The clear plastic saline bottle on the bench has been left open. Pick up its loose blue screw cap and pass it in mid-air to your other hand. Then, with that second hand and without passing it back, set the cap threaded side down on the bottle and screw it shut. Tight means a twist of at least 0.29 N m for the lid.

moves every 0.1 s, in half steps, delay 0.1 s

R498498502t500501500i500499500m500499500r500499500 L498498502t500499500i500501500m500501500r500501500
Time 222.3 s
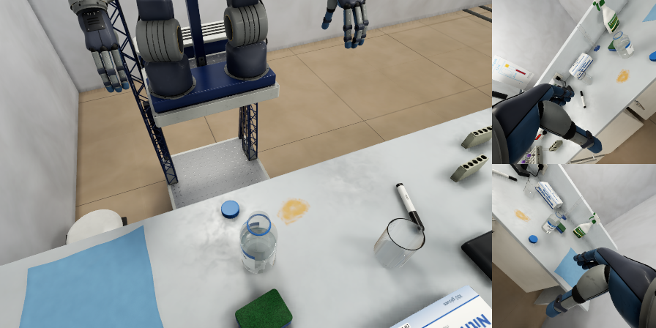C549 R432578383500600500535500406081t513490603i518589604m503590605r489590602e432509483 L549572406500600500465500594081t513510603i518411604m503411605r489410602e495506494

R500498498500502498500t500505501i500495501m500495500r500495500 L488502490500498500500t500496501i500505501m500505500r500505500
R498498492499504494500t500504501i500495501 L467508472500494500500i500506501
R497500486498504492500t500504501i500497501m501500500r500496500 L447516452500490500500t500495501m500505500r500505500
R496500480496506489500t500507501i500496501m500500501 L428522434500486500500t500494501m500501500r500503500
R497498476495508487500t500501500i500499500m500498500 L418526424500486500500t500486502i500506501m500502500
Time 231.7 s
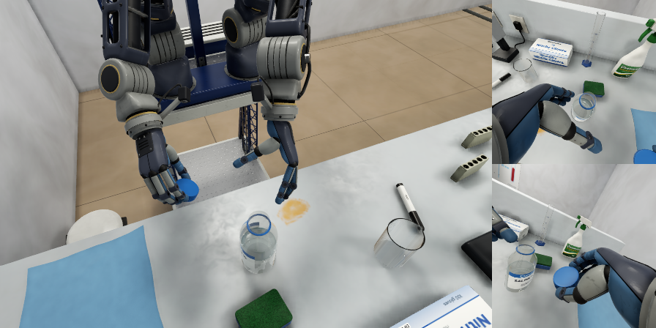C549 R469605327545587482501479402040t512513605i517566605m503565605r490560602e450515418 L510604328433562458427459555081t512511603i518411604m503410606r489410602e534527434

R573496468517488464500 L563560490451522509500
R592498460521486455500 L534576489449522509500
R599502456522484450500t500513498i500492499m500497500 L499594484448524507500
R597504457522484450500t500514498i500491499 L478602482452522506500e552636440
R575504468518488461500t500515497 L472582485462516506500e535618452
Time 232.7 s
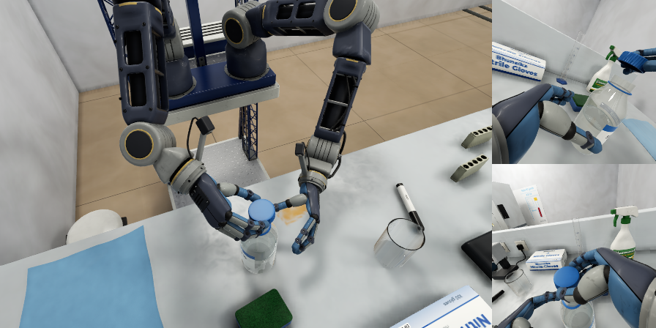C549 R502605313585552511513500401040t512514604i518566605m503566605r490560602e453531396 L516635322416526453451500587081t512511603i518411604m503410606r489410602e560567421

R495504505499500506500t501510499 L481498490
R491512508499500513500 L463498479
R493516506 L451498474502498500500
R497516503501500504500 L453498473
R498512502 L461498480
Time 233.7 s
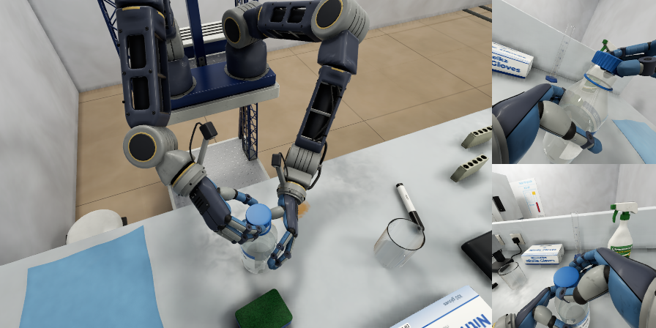C549 R501610314582557511513501401040t512513604i517566605m503565605r490560602e454532395 L503635314416527452451500587081t512511603i518411604m503410606r489410602e551568413

R498498502
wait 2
R500500502
R500504502
R500506502
R498508502
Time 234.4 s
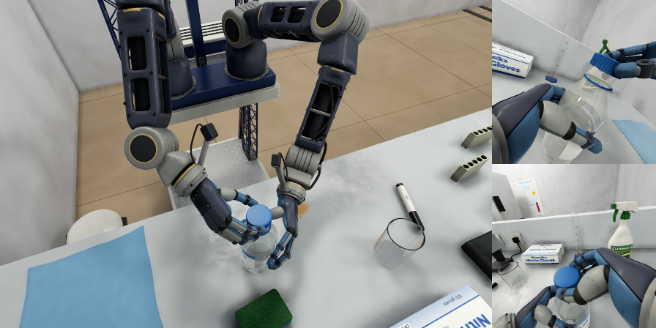C549 R501611314582557511513501401040t511513604i517566605m503565605r490560602e454533395 L503635314416527452451500587081t512511603i518411604m503410606r489410602e551568413

R498510502
R498510502
R498506502
R498502502
hold
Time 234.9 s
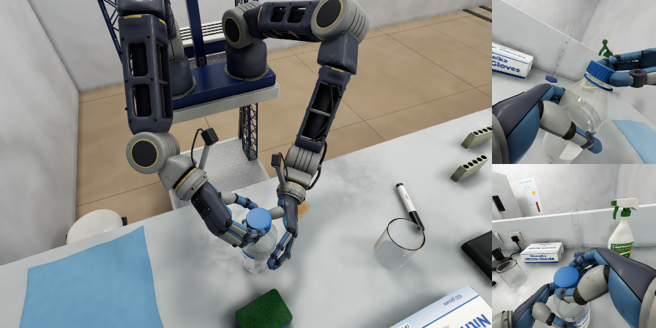C549 R501613314582557511513501401040t512513604i518566605m503565605r490560602e454534394 L503635314416527452451500587081t512511603i518411604m503410606r489410602e551568413

hold
Rt500505500i500496500m500499500 Lt500489501i500512501m500512500r500512500
R500498502t499500500i500499500m499500500
Rt500498500i500502500m500502500r500502500 Lt500486501i500513501m500511500r500511500
R500496502498496500500t500496500i500504500m500504500r500505500 Lt500501500i500498500m500507500r500510500
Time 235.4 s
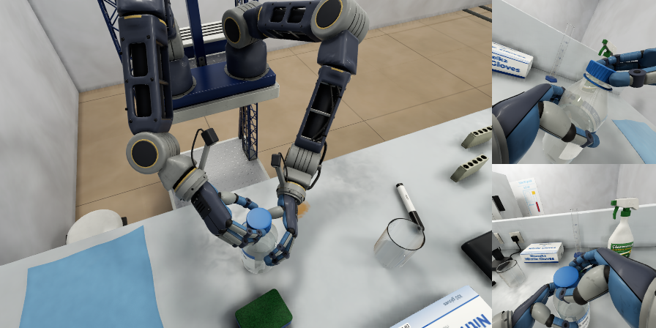C549 R501613314582557511513501401042t512512604i518567605m503566605r490561602e454534394 L503635314416527452451500587070t513503604i518420605m503420606r489420602e551568413

R500494500497484505500t500491500i500509500m500509500r500515500 Lt500485502i500507501m500503500r500501500
R502492498495468513500i500507500m500507500r500513500 Lt501469500i499516501m501506500r500503500
R505490495490450529500t501495500i500504500 Lt502456495i499522499m501509499r500504500
R509490496482438541500 Lt502459495
R510490498475434544500e534532485 Li500523499m500512499
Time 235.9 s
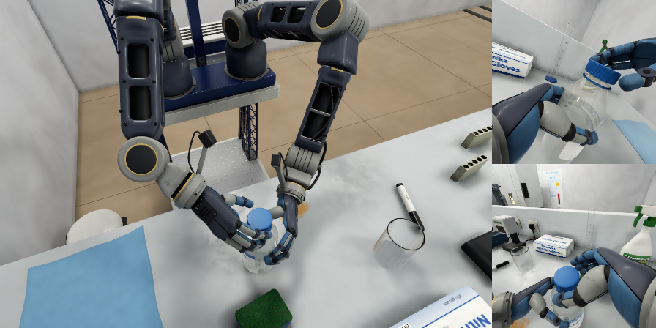C549 R502612313561573531547499412058t512504604i518575606m503574605r490575602e455538390 L503635314416527452451500587067t513499605i517420605m503420605r489420602e551568413

R510490500468434544500 Lt501463495i500525499r501507500
R511492504464434541500
R510494506459434536500
R508498509455432528500
R506500509454434522500
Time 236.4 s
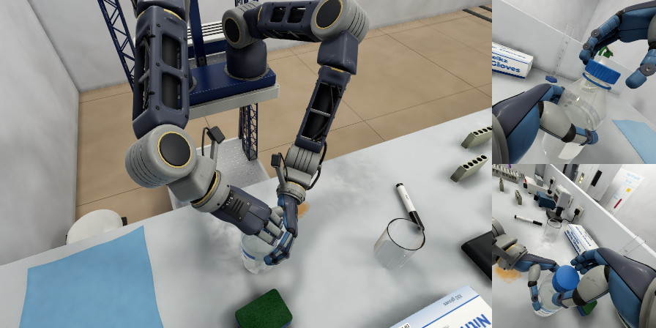C549 R503612314511597522590499457058t513504604i518575606m503574605r490575602e463543389 L503635314416527452451500587067t513500605i518420605m503420605r490420602e551568413

R504500509458444515500
R502498508467458509500
R501498504482476504500
R500500502
hold
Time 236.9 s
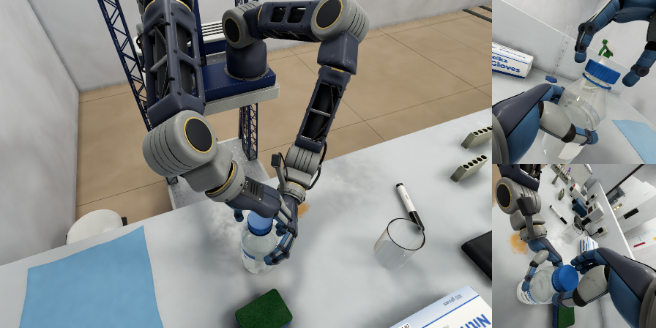C549 R503612314500600500599500488058t513504604i518575606m503574605r490575602e463541390 L503635314416527452451500587067t513500605i518420605m503420605r490421602e551568413

hold
R502500502t500507500i500495500m500494500r500495500
R504500501t500513500i500489500m500488500r500489500
Rt500513500i500489500m500488500r500489500
R500496502500506500500t500511500i500489500m500488500r500488500
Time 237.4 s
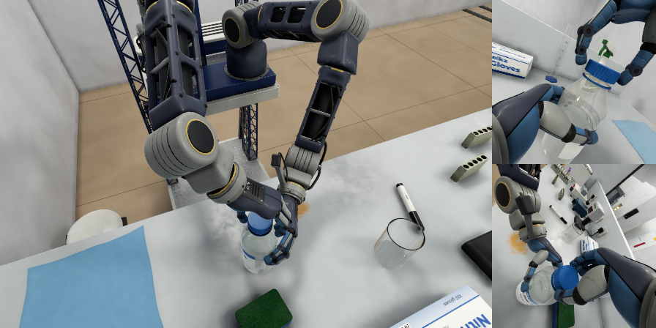C549 R504613314500600500599500488041t513512605i518566606m503565605r490566602e464542390 L503635314416526452450500587067t513500605i518420605m503420605r490421602e551568413

R500496502500542500500t500499500m500497500r500494500e517474531
R500498502498580500500t501507499i500497499m500500499
R501498504498598500500t502517497i499495499m500499499
R498498502500600500500t503524495i499493498m500497499 Lt500462495i499524499
R500498502500596500500t503521496i499491498e575492566
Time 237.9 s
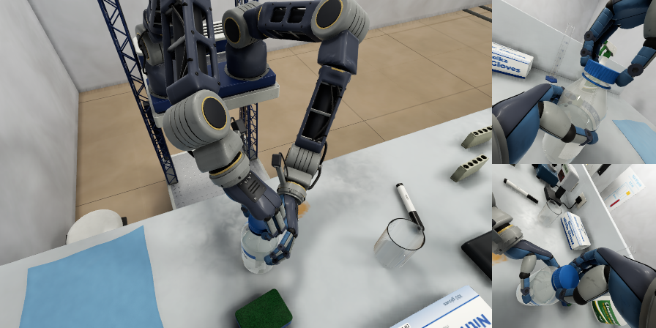C549 R504613314500600501570501429039t511513604i518565606m503564605r490560602e472533403 L503635314416526452451500587067t513500604i518420605m503420605r490420602e552568413

R500498502498592500500t504521496i500487498m501492499r500497500
R500498502498590500500m501492498
R500498502498590500500
R502498502498590502500e625602547
R502496502498590502500
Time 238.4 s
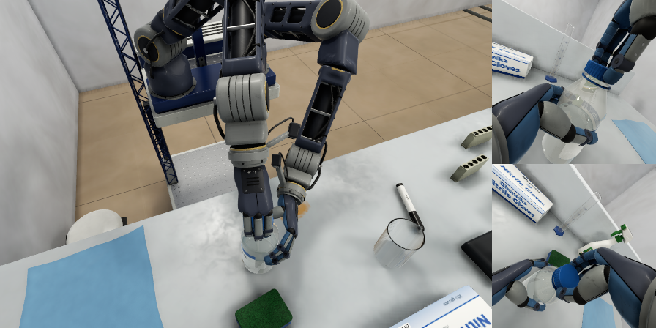C549 R504613314500600501493501400038t512513604i519564606m504563605r490557602e500546418 L503635314416526453451499587067t513500604i517420605m503420605r490420602e551568413

R502496502500592500500
R502496502500598500500
R500498502500600502500
R500498502500598502500e486584427
R498498502500590502500
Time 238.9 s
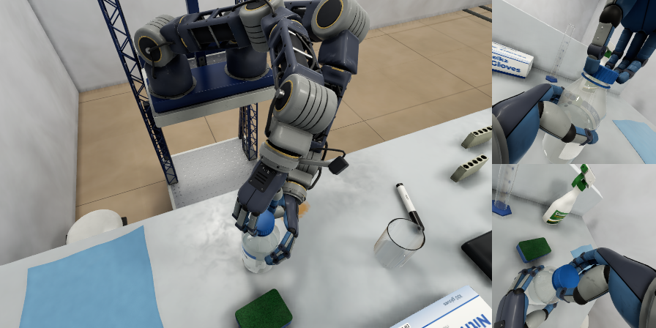C549 R504613314501600500419501442038t512513604i519565606m503564605r490557602e509572411 L503635314416526453451499587067t514500604i517420605m503420605r489421602e552568413

R499498504500556502500 Lt498462495
Rt505521495i498487497
R499498504500504500500
hold
hold
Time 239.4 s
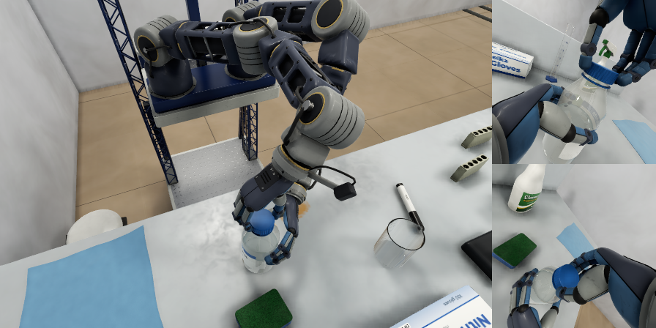C549 R504613314500600499407499464038t513514604i517565605m503564605r490557602e505576404 L503635314416526453451499587067t513500604i517420605m503420605r489420602e552568413

R498496500502500500500t502515497i500490498m500494499
R500494500t501505500i500496500m500498500
Rt500499500i500501500m500501500r500501500
R498494502500494500500t500497500i500503500m500503500r500504500
R498496502502462500500t500495500i500505500m500505500r500506500 Lt497463495r501507501
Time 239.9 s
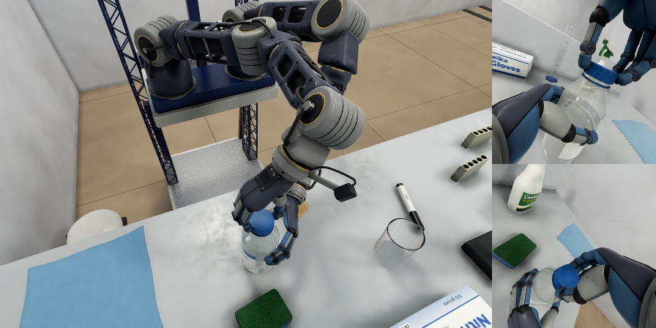C549 R504613314500600500407500463042t513512605i517568606m503566606r490558602e505575404 L503635314416526453451499587067t513500604i517420605m503420605r489420602e551568413

R498498502502428500500t500490500i500509500m501509500r500516500
R499498504500410500500t500493500i500506500m501509500
R498498502500404500500t500496500i500502500m500505500e506430558
R498498502500404500500m500500499
R497498503498408500500t500501500m500498500
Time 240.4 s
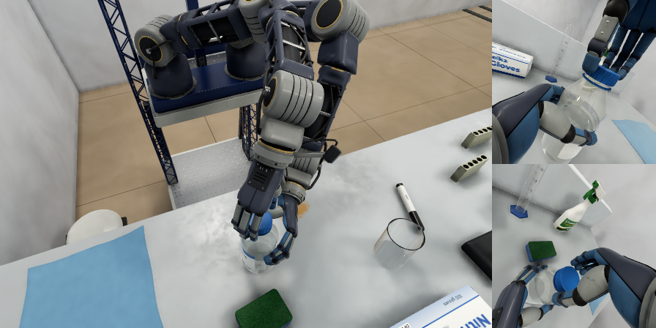C549 R504613314500600501461501408058t513504605i517574606m503575605r490574603e508558420 L503635314416527453451499587067t511500604i517421605m503420605r490420602e551568413

R498498502498410500500
R498500500500412500500
R498498500500412500500e385418449 Lt500462495r500506500
R498496502500410500500
R498494502500408500500
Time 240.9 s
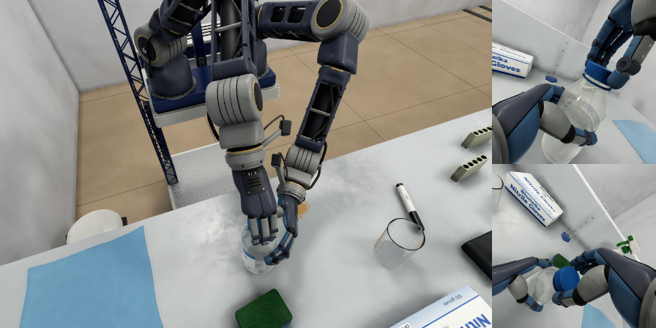C549 R504613314499600501542501409056t513505605i517574606m504573606r490574602e482534410 L503635314416527452450499587067t511500604i517421605m503420605r489420602e551568413

R498492500500406498500e414494435
R498496500500402498500
R498500500500400500500
R496500499500410500500 Lt501462496i500524500r500507501
R494502501502444500500
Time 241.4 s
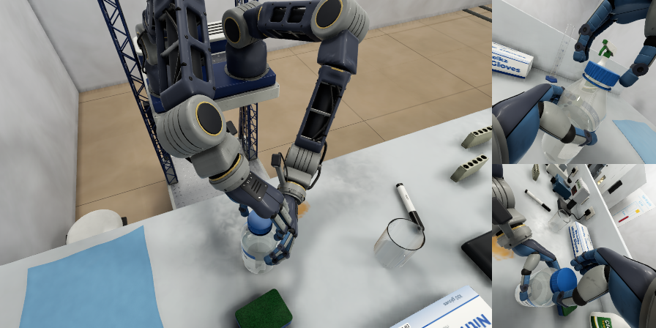C549 R505612314500600499597500474056t513505605i517574606m504573606r490574602e465538394 L503635314416527452450499587067t512500604i518421605m503420605r489420602e551568413

hold
hold
hold
hold
hold
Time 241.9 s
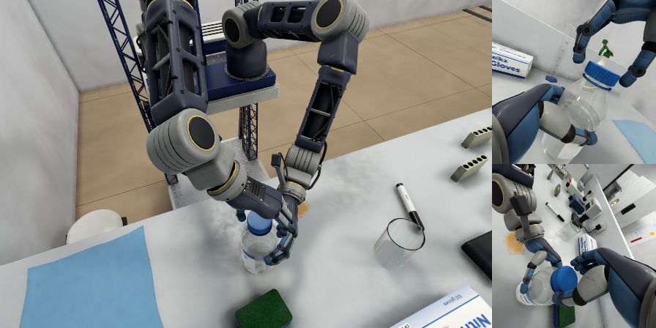C549 R504612314500600500598500482056t513505605i517574606m504573606r490574602e464540391 L503635314416527452451499587068t512500604i518421605m503420605r489420602e551568413

hold
R502498502
Lt502462495r501506500
hold
hold
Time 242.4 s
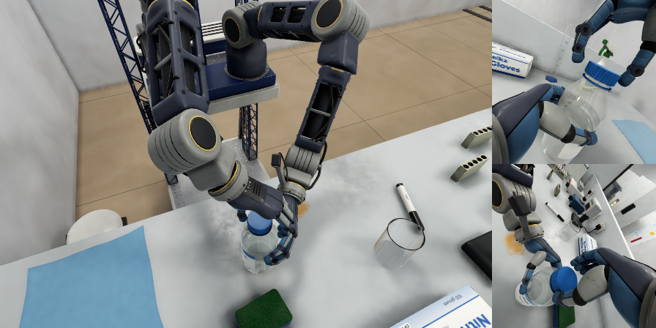C549 R504613314500600500598500482056t513505605i517574606m504573606r490574602e464541391 L503635314416527452451499587067t512500604i518421605m503420605r490420602e551568413

R497500503t500506500i500494500m500493500r500494500
R494500501t500511500i500490500m500488500r500489500
R494500501t500511500i500490500m500488500r500488500
R498498502500506500500t500498500i500488500m500487500r500488500
R501498504500538500500t500504499i500497499m500499499r500495500
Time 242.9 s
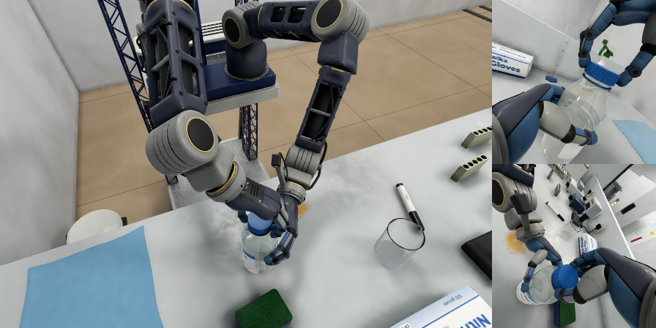C549 R504613314500600500598500480041t513510605i517564606m503562606r490562603e464540391 L503635314416527452451500587067t512500604i518421605m503420605r490420602e551568413

R500498502500574500500t501521496i500491498m500496498e530460553
R497500503500592500500t504537490i500487496m500495497
R498498502498594500500t505538488i499482495m500491497
R498498502498594500500t505537487i499478494m500487496r500497500 Lt502463495r500507501
R500500502500592500500t505536488m500486496e597518563
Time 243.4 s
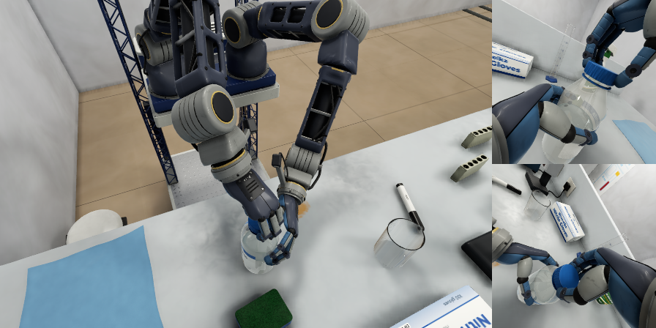C549 R504613314500600501556501417037t512514604i518564605m503564605r490559603e475532407 L503635314416526453451499587067t513500604i518420605m503420605r490420602e552568413

R500500502500590500500
R502498502498588500500m501486496
R502498502498588502500
R502498502498590502500
R500498502498582502500
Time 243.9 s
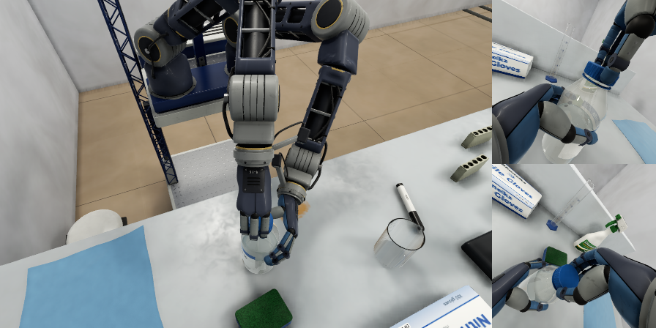C549 R503613314500600501478501403037t511514604i518564605m503563605r490557603e504551419 L503635314416527453451499587067t513500604i518420605m503420605r490420603e551568413

R501498504498570500500t506536487e546590494
R500498502498560500500
R500498502498558500500t511536487
R498498502500558500500 Lr500506500
R498498502500558500500
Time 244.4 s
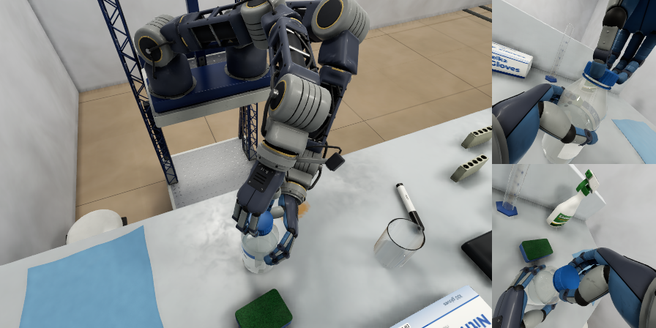C549 R504613314500600500428500430037t505514604i520563605m504564606r490557603e510569415 L503635314416527453451499587067t513500604i518420605m503420605r490420603e552569413

R498498502500544500500t516536487m500484495
Rt518536487r500495498
hold
Rt520536487 Lt503463495
Rt518536487m500485495 Lt503464496i499523499
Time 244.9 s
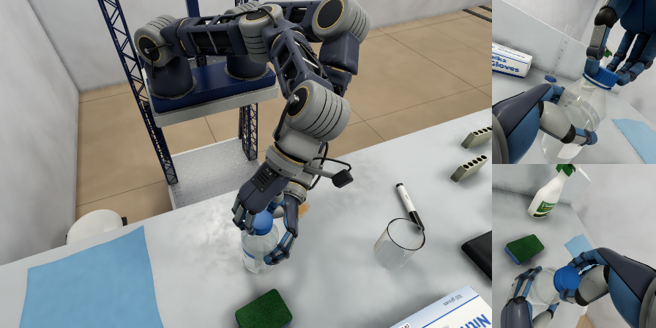C549 R504613314500600500417500444037t506514604i520563605m504565606r489555602e509572411 L503635314415526454452499588067t512500604i518420605m503420605r490420602e552569413

R498496502t510518497i498490498m500492498r500499500 Lt501483500i499511501m500506500r500503500
R498494502t498500500i500501500m500501500r500501500 Lt500501500i500499500m500499500r500499500
Rt499498500i500502500m500503500r500503500 Lt500502500i500498500m500498500r500497500
Rt500496499i500504500m500504500r500505500 Lt500504500i500496500m500496500r500496500
R497484503t503489500i499511500m500511500r500516500 L510498508t500510499i500493499m500491500r500494500
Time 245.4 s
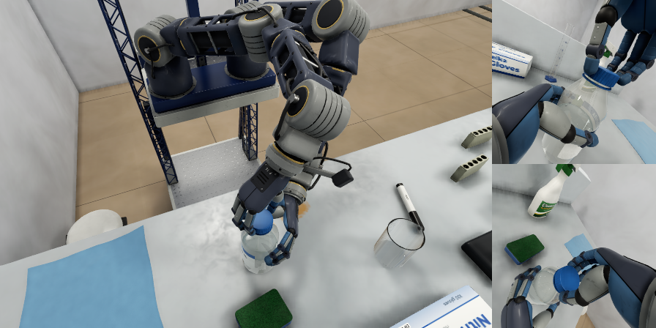C549 R504613314500600500417500445043t505511604i520566606m504568606r489558602e509572411 L503635314416526453451500587074t512504604i518417605m503417605r489417602e552569413

R495464507t505479499i499524498m500521499r500528500 L531498520t501510498i500493499m500493500r500494500
R489444517t506482500i498518499m499517499r501522500 L556498533t501506499i500495499r500495500
R484428528t505490500i498508500m499509499r501513499e500466520 L574496541t500501500i500499500r500497500
R477422538i499501501r500505499e502462530 L581482546
R473424545t502501501m500499500 L580466546
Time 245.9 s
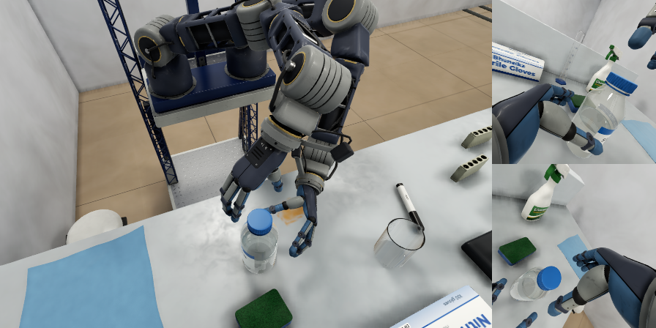C549 R501598319500600500416500445081t512492604i518586605m503586605r490585602e509564415 L519633322416526452450500587081t513512603i518411604m503411605r489410602e561566423

R474438540i500499500 L565462537
R480456531 L545472527t500499500
R488476519 L524482515
hold
Ri500504499 L500496502
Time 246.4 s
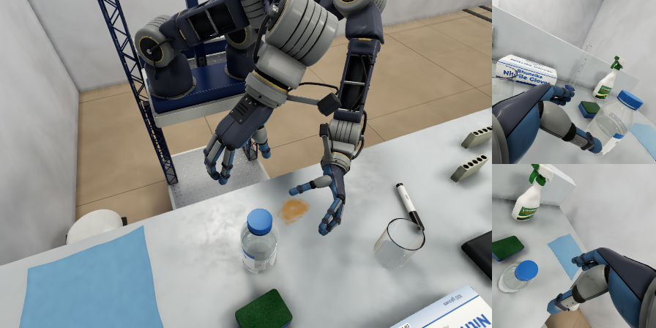C549 R497588326500600500416500445078t513493604i518582606m503586605r489586602e509557422 L529627328416527452451500587081t513510603i518411604m503411605r489410602e566562431

hold
hold
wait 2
R496496501 L496496501
hold
hold
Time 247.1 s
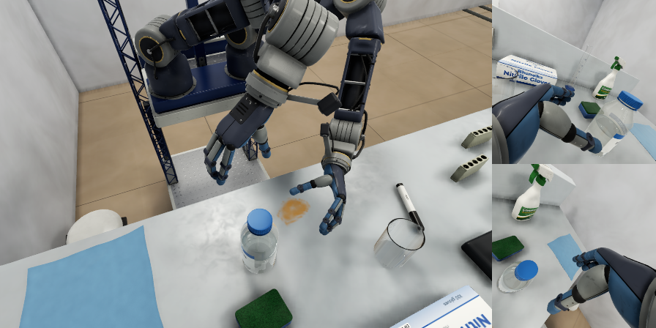C549 R496588325500600500416500445080t513493604i518586605m503586605r489586602e508557422 L529627328416526452451500587081t513510603i518411604m503411605r489410602e566561432

hold
hold
hold
hold
hold
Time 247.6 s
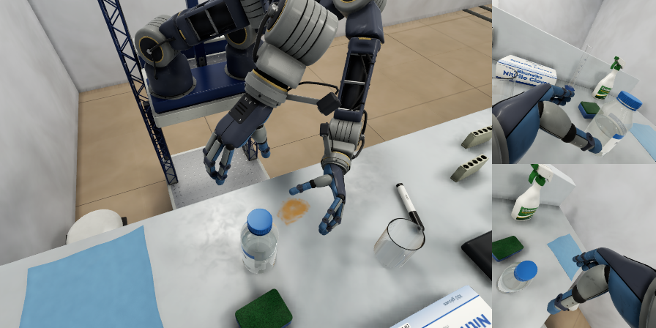C549 R496588325500600500416500445080t513493604i518586605m503586605r489586602e508557422 L529627328416526452451500587081t513510603i518411604m503411605r489410602e566561431

hold
hold
hold
hold
hold
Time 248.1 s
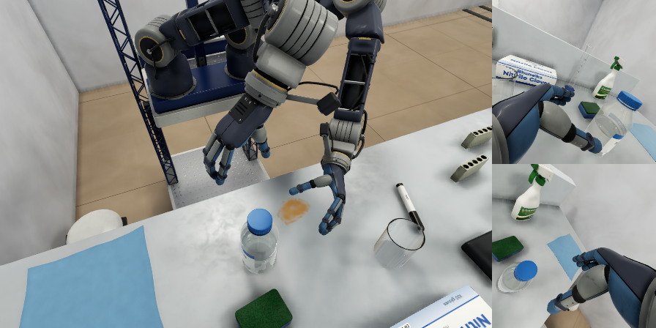C549 R496588325500600500416500445080t513493604i518586605m503586605r489586602e508557422 L529627328416526452451500587081t513510603i518411604m503411605r489410602e566561431

done
